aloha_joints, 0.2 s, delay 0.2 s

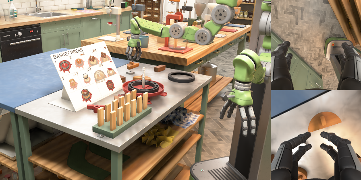R joints 50 34 50 16 140 116 -106, 460 -656 82, 4 -8 -100, -95 -30 -1, 24, tips 18 -20 147, 18 20 147, -18 20 147, -18 -20 147. L joints 36 -20 83 54 110 160 164, 403 427 92, 0 0 -100, 0 -100 0, 126, tips 18 74 147, 18 -74 147, -18 -74 147, -18 74 147. Torso joints 674. Base. Camera 1152 1295 630, -32 -88 -36, -94 33 2
[0.622, -0.356, 1.448, 0.949, 1.919, 2.784, 2.867, 1.00, 0.018, 0.074, 0.147, 0.018, -0.074, 0.147, -0.018, -0.074, 0.147, -0.018, 0.074, 0.147, 0.868, 0.592, 0.871, 0.273, 2.442, 2.021, -1.851, 0.19, 0.018, -0.020, 0.147, 0.018, 0.020, 0.147, -0.018, 0.020, 0.147, -0.018, -0.020, 0.147, 0.674, 0.000, 0.000, 0.000]

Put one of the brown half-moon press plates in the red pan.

[0.622, -0.357, 1.460, 0.939, 1.913, 2.790, 2.861, 1.00, 0.018, 0.074, 0.147, 0.018, -0.074, 0.147, -0.018, -0.074, 0.147, -0.018, 0.074, 0.147, 0.932, 0.928, 0.512, 0.194, 2.552, 1.834, -2.076, 0.19, 0.018, -0.020, 0.147, 0.018, 0.020, 0.147, -0.018, 0.020, 0.147, -0.018, -0.020, 0.147, 0.672, 0.000, 0.000, 0.000]
